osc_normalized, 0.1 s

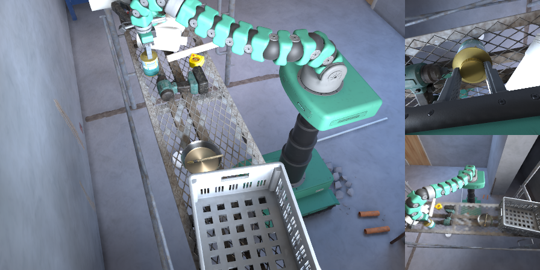R 666 -368 111, 0 -1 -100, 4 -100 1, 42. Camera 786 790 1055, -17 -56 -81, -95 32 -2

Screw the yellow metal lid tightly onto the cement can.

[0.000, 0.000, 0.006, 0.002, -0.001, -0.016, 0.05]
